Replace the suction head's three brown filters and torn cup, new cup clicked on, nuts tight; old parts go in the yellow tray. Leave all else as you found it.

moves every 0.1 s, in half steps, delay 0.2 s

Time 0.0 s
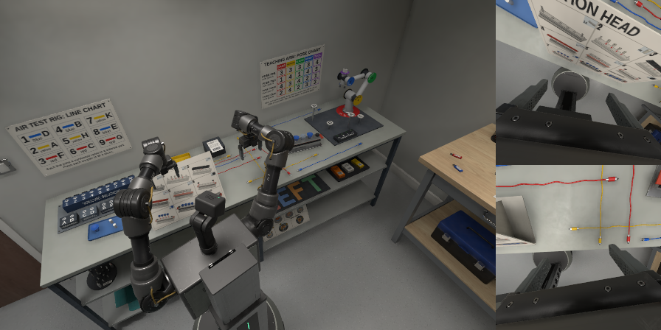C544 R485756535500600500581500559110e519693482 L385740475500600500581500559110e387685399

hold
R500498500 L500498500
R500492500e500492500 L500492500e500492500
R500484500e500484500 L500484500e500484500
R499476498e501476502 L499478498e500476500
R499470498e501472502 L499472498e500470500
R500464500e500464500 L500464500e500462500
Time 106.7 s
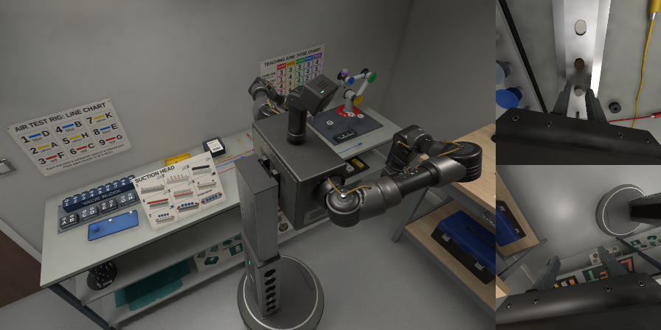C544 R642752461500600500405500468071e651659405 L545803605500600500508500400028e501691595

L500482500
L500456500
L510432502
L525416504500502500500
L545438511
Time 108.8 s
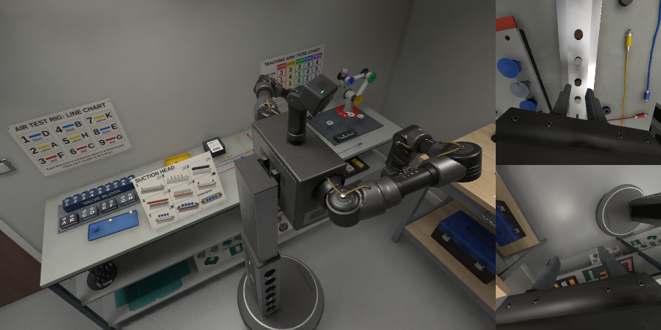C544 R642752461500600500405500468071e651659405 L557792609500600500507500400028e508689596

L494542500
L497540500
L500532500e514510498
L501522499
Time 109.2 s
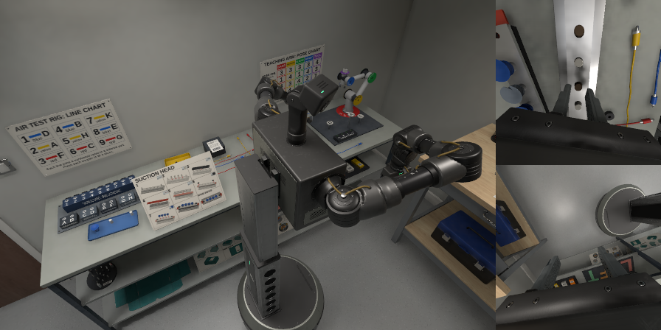C544 R642752461500600500405500468071e651659405 L556799609500600500507500400028e509692596

L500512500
hold
L499500499
L499498499500500500484
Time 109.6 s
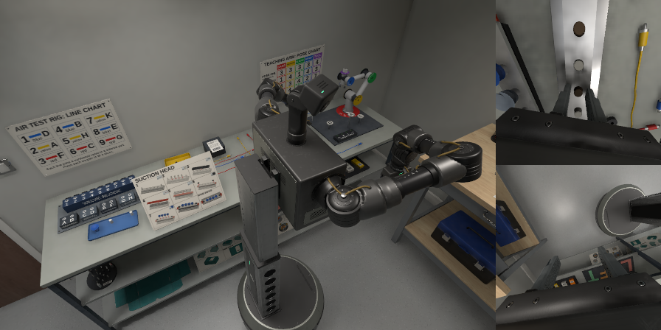C544 R642752461500600500405500468071e651659405 L557803609500600500507500400028e512694595

hold
L500500500
hold
hold
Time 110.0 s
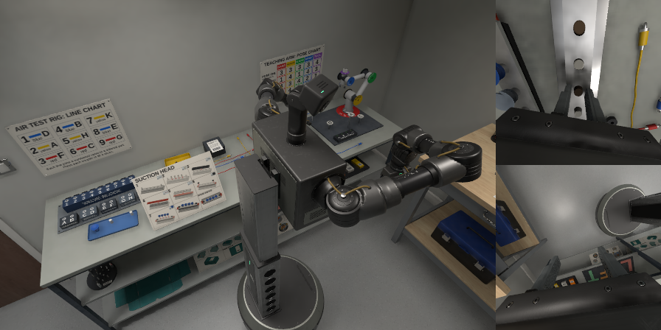C544 R642752461500600500405500468071e651659405 L556803609500600500507500400018e512694595

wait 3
L500474500
L500446500
L500418503
L497408511
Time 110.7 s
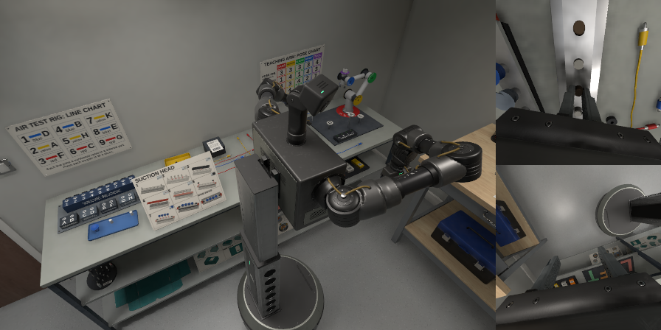C544 R642752461500600500405500468071e651659405 L556802609500600500507500400015e511693595

L490424536
L483450561
L483480561
L488494546
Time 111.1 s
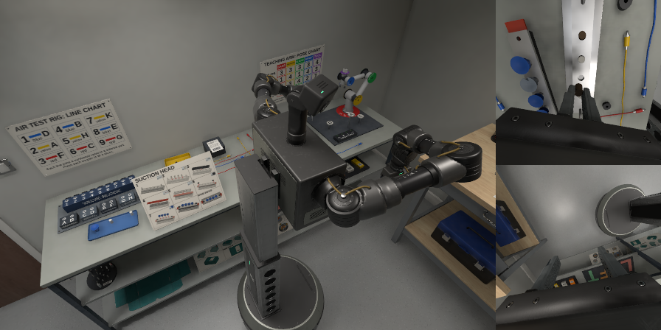C544 R642752461500600500405500468071e651659405 L556785612500600500507500400015e505686596

L495500521500502500500
hold
hold
hold
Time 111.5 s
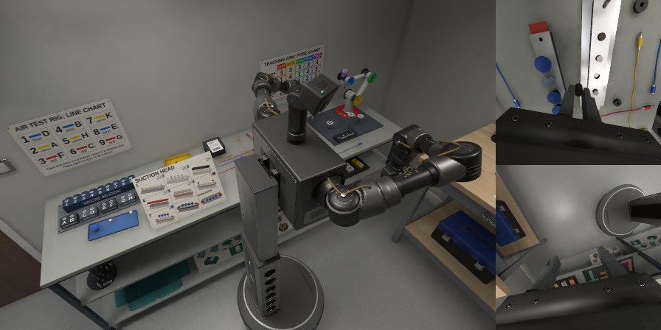C544 R642752461500600500405500468071e651659405 L553782621500600499506499400015e505685596

hold
B497500500
B488500501
B475500503
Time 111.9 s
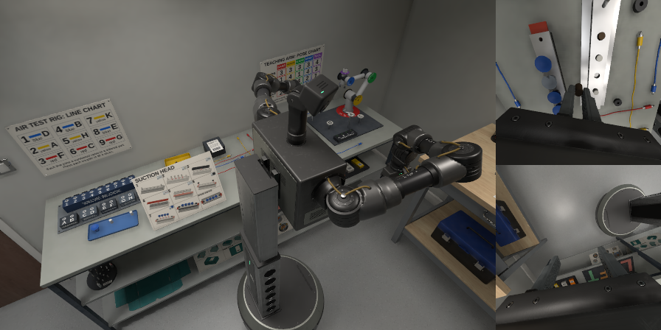C544 R642752461500600500405500468071e651659405 L553782621500600500506500400015e505685596

B461500505
B451500506
B442500507
B437499507
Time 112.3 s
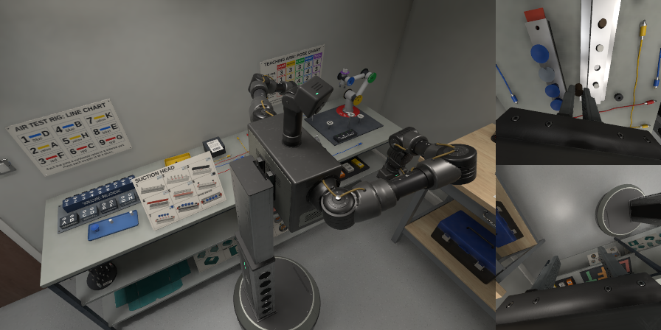C544 R635752458499600500405499468071e643659402 L545783618499600499506499400015e496685592

B434499508
B436499506
B439500504
B446500504
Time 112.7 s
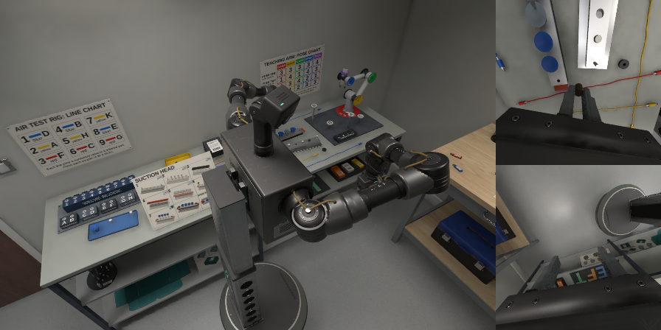C544 R609751450500600500406500466071e620659395 L516782608500600500509500400015e469685581

B456500504
B468500504
B481500502
B493500503
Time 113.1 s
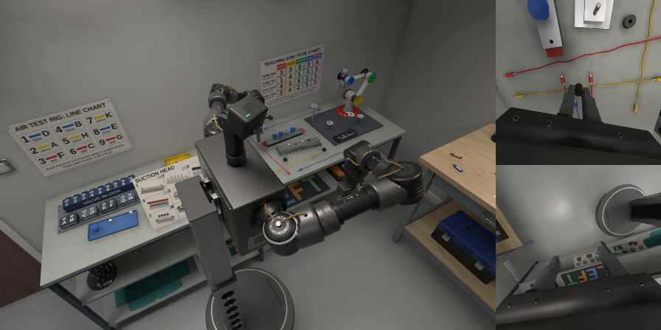C544 R588751441500600500406500465071e600659386 L493782598500600500510500400015e447685571

B500500510
B501500522
L498500501 B501500536
B500500547
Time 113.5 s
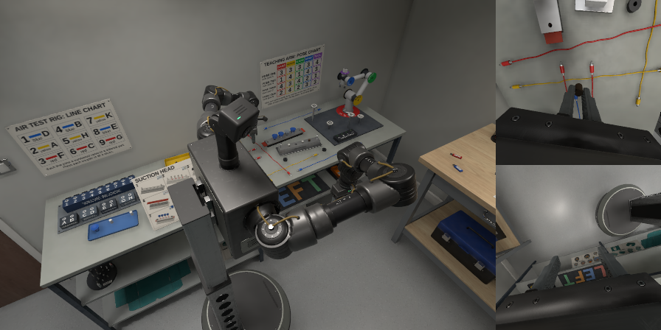C544 R584752441500600500407500463071e596659386 L487782596500600500511500401015e440685569

R492496503 L490500500 B500500558
B500500567
R499500503 L498500501500498500500 B500500574
L500500500 B500500577
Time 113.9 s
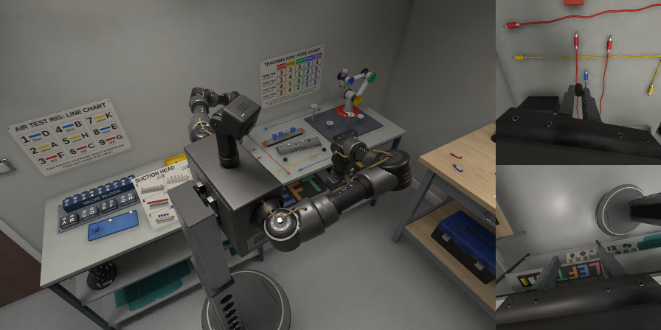C544 R579751457500600500412500452071e598659404 L462782598500600500524500403015e420685565

B500500579
B500500580
B500500576
B500500572
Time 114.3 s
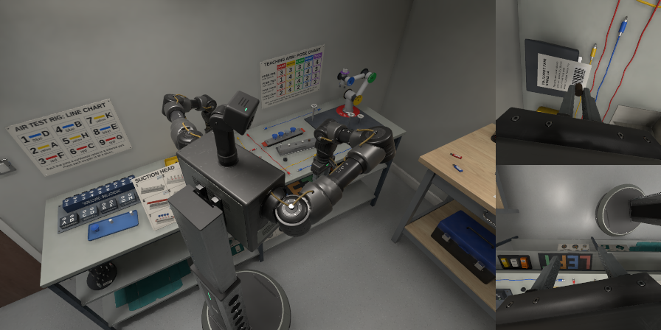C544 R566752482500600500425500433071e596659434 L421782593500600500546500411015e386685551

B500500564
B500500555
R504500498 L504498499 B500500545
B500500532
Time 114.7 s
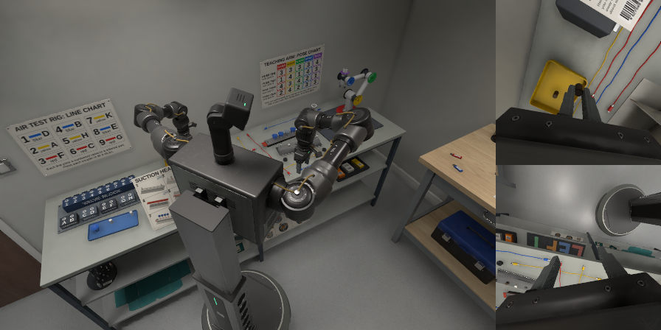C544 R548751501500600500441500419071e587659461 L383783581500600500563500422015e358685532

R504500498 L504498502 B500500520
hold
L506498502500502500500
hold
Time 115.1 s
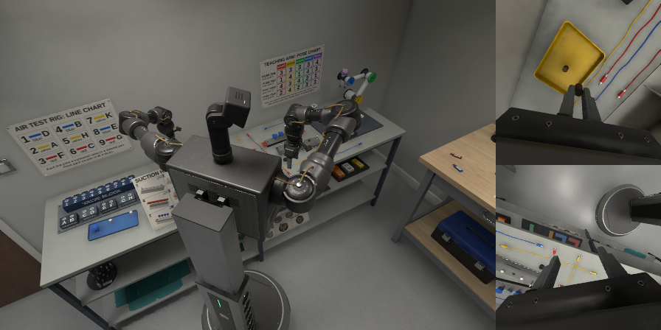C544 R538751510500600500449500414071e582659474 L365782572500600500571500429015e346685521

R502500498
hold
hold
hold
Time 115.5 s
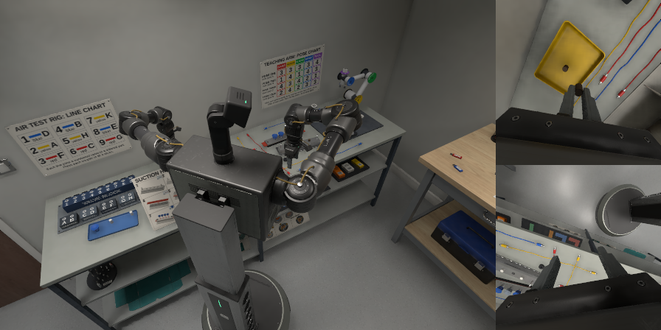C544 R539752510500600500450500414071e582659474 L366782572500600500570500429015e346685521

hold
L484516506
L464534513
L444552519
